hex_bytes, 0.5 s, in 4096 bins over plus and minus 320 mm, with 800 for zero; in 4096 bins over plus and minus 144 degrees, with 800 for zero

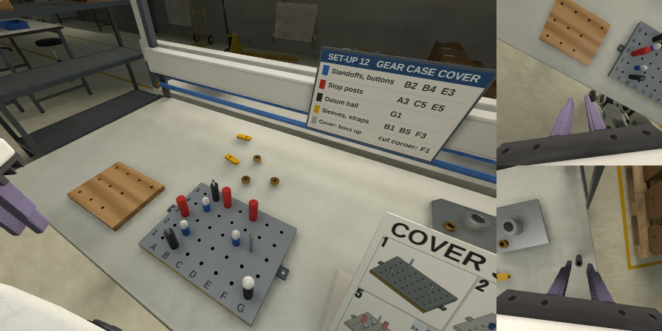R 648 411 110, 0 100 -1, 63 0 -77, 37. L -385 331 210, 2 100 1, 99 -2 10, 27. Base. Camera 499, 0 67 74, 100 0 0

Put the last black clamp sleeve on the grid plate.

80280382D800800800B538017EB8178007FF7F7CAF800800800
